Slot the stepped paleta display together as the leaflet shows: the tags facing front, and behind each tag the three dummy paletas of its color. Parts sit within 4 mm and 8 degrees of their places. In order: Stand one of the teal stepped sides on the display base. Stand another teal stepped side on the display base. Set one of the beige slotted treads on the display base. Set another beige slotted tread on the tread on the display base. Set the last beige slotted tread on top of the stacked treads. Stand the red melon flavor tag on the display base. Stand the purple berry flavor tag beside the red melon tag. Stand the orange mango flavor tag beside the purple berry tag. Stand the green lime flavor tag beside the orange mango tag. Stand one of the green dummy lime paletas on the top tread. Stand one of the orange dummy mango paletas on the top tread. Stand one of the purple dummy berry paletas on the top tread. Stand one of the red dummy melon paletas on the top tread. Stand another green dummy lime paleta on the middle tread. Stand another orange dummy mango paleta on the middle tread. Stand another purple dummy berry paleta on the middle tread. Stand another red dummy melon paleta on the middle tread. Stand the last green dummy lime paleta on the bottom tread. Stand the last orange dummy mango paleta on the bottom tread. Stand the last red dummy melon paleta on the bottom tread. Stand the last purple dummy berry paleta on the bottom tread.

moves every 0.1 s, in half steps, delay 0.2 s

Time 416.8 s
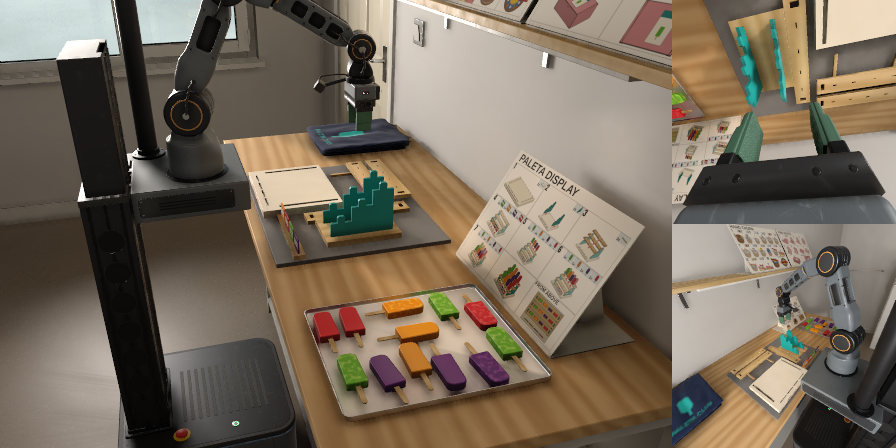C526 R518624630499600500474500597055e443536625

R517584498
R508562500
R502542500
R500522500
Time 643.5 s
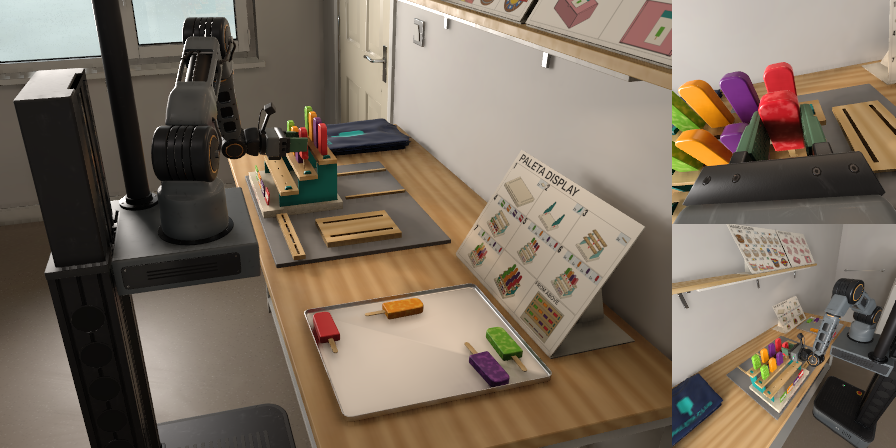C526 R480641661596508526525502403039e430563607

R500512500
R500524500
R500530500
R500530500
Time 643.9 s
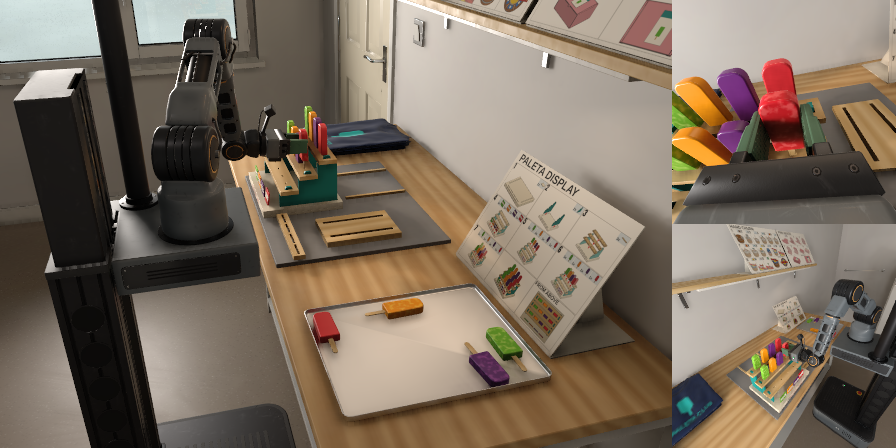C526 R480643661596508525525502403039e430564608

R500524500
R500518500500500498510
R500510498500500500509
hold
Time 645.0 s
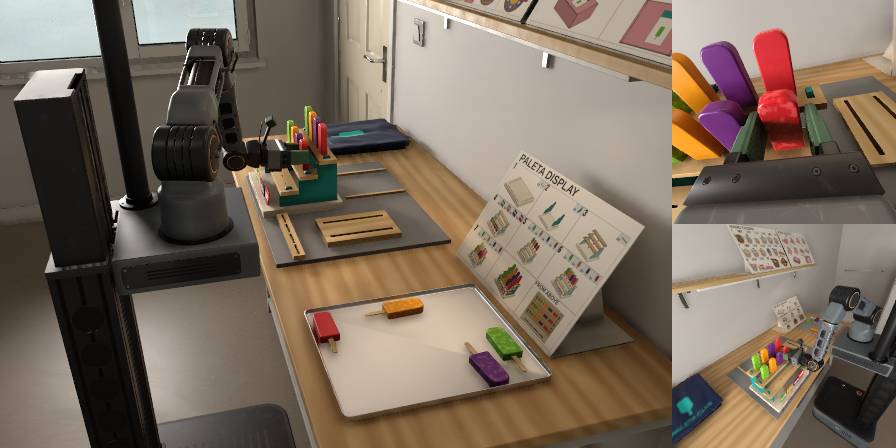C526 R480650661596508525525502403048e430570611

R459476489
R471466492
R479454492502500500500
R484448489504500501500
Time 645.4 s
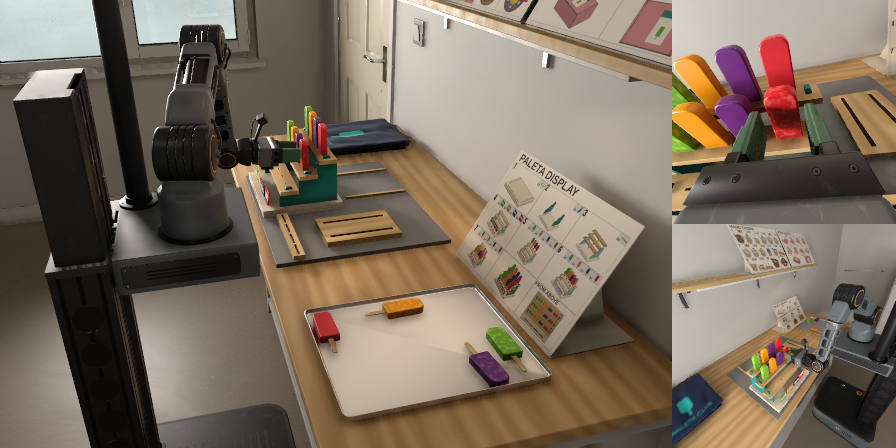C526 R473647659596508526526502403048e426567610

R499456477507504504500
R514470462511512508500
R535488442514522513500
R549504422517530516500
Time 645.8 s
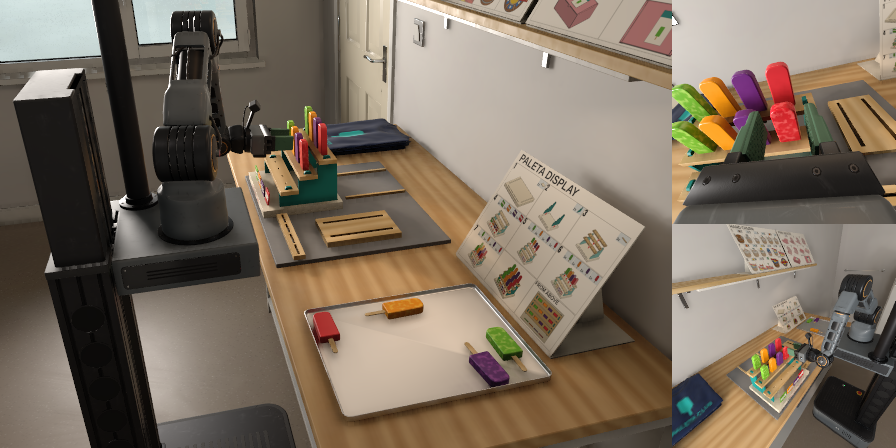C526 R470637656596509525525506403048e424558604

R565514405521540517500
R571522396523548517500
R571524394527552516500
R568524398528554512500
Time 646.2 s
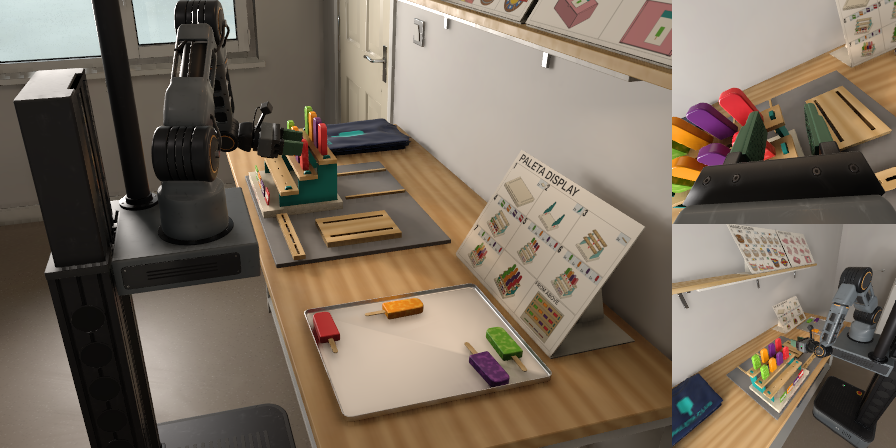C526 R481637639598518506502520402048e430553599

R563522401529556508500
R558522408529556506500
R555520411530554502500
R554520415531554500500
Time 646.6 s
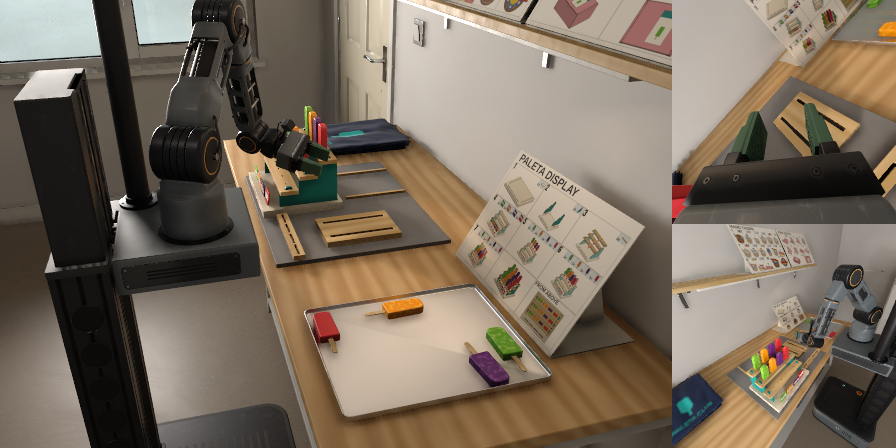C526 R496642617591530472462538416048e441551596

R552520419529556498500
R548518424527554496500
R548518426528554492500
R546518426529554490500
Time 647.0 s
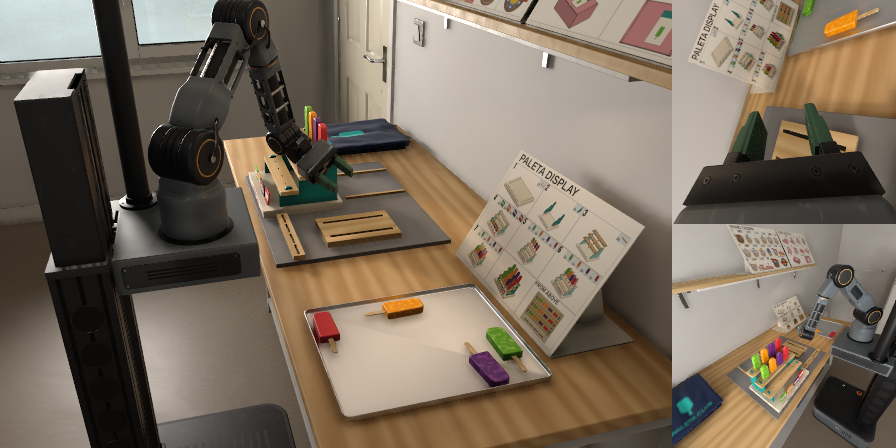C526 R508647598574540446433554449048e453552591

R545518430527554489500
R543516431527552487500
R543516431526552485500
R545518432524554483500
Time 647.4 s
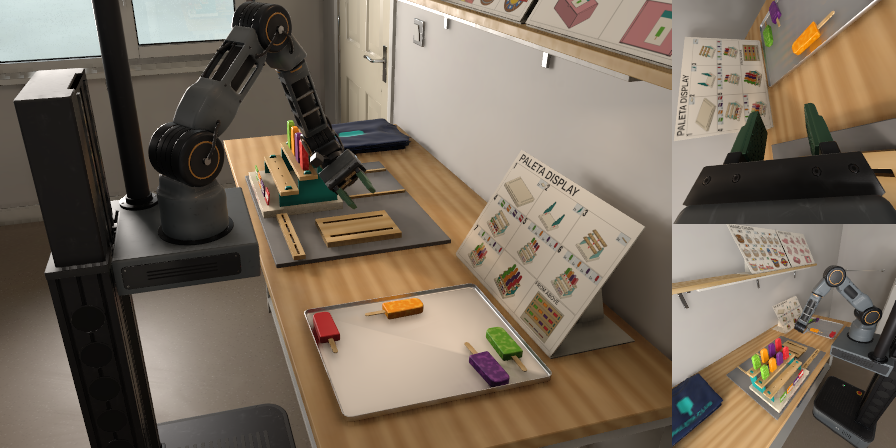C526 R518651581550550429425566493048e465553585

R544518436524552481500
R544518436524552481500
R544516434523552478500
R546516434521552476500
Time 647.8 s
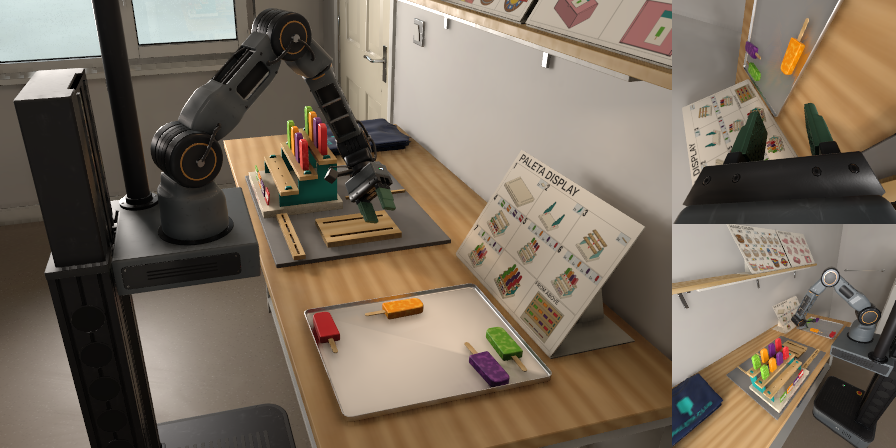C526 R528655566528559424440572535048e475556576

R546518436521552476500
R548518434521552476500
R548518434520552473500
R548516434518550473500
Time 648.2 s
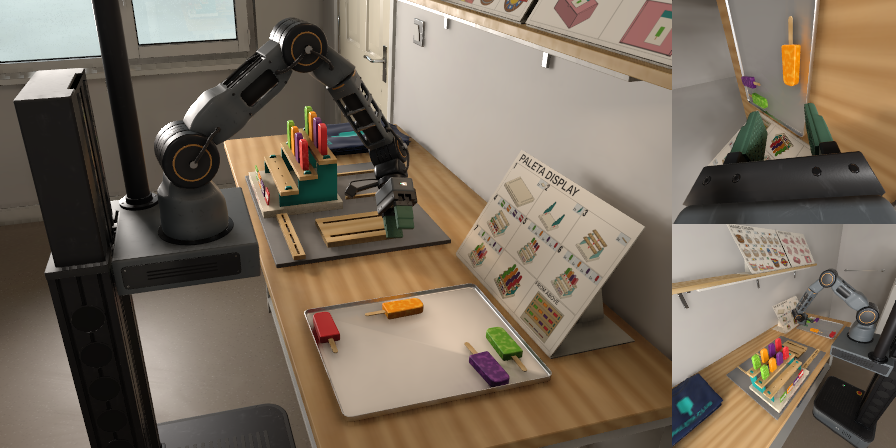C526 R538658552508569428473571565048e484560566

R551518433516550471500
R553518433516550471500
R553518433516550471500
R553518433517550469500
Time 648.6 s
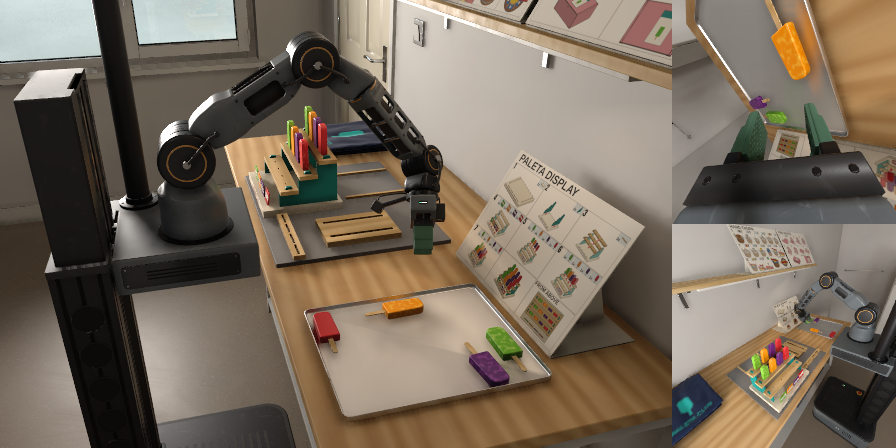C526 R550662537497579438516561577048e491565555

R555518432515550468500
R558518428515550468500
R558520428515548466500
R558520428514548464500
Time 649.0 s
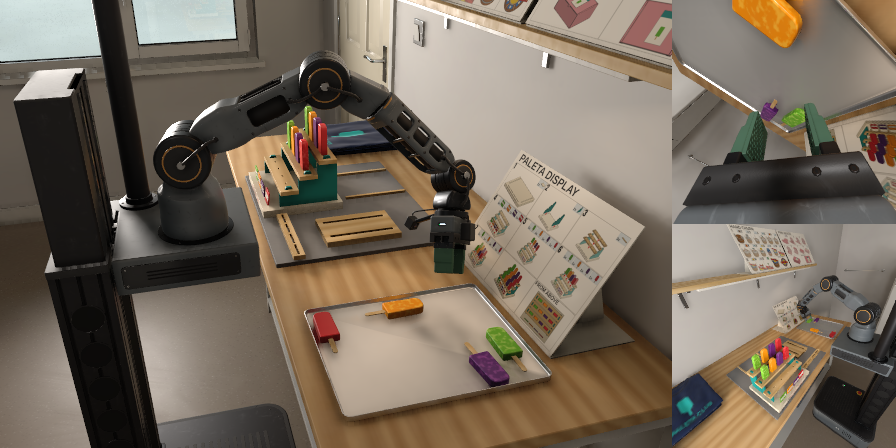C526 R561666522494587450558543569048e497573544

R557522432513544466500
R554526436513542468500
R546534446510534473500
R535540458506524479500
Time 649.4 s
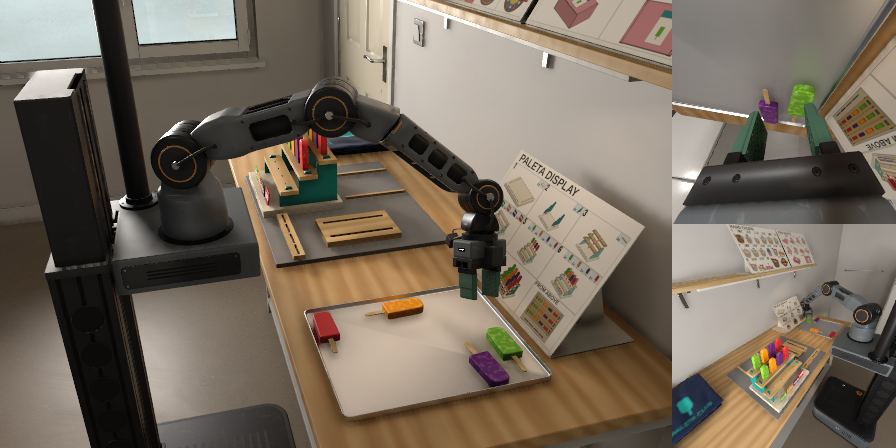C526 R574671506501592462588517545048e501583533

R521542476505516487500
R511538488
R504522499500502498500
hold
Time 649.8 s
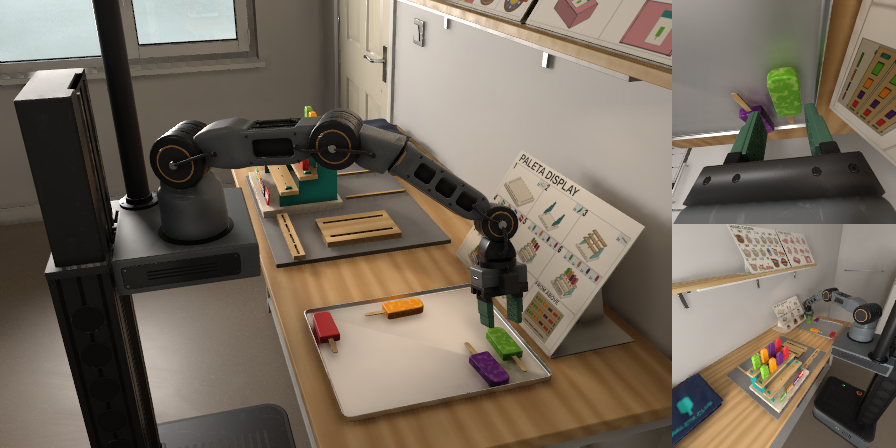C526 R582679496508594467597501526048e503596527

hold
R500500500500498500500
hold
hold
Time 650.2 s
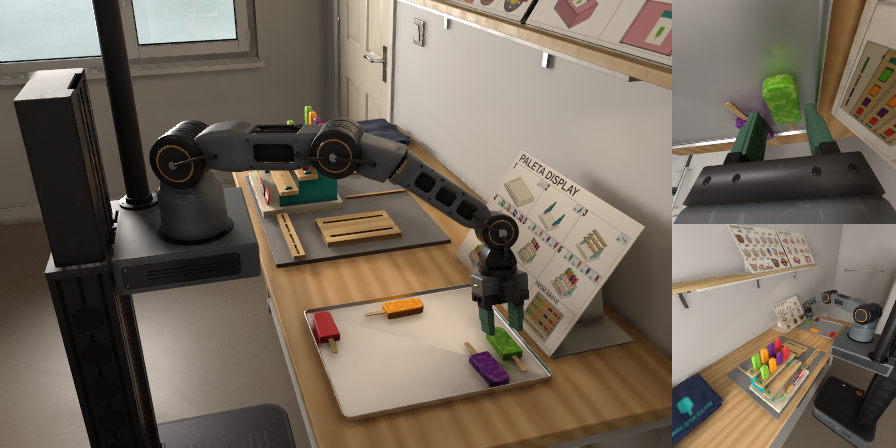C526 R582682496509594467597500525048e503599527

hold
R502504500
R502508500
R502512498
R500512498
